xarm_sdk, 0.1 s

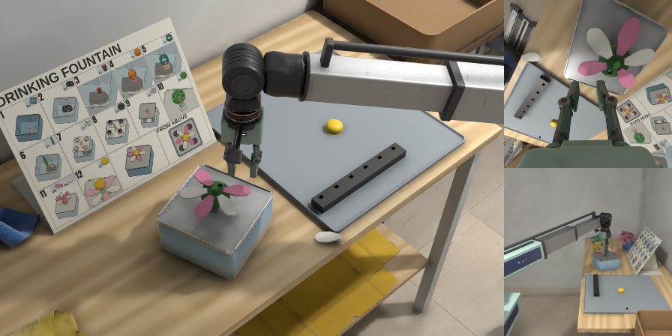R 751 -565 174, 1 0 -100, 69 -72 1, 29. Base. Camera 1320 125 1109, -45 -52 -72, -76 65 0
arm.set_servo_cartesian([750.6, -565.3, 173.8, 179.6, -0.1, 43.5])
arm.set_gripper_position(256)
base.move(0.0, 0.0, 0.0)

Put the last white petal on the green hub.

arm.set_servo_cartesian([716.6, -521.9, 164.8, 180.1, 0.1, 18.0])
arm.set_gripper_position(230)
base.move(0.1, 0.0, 0.0)
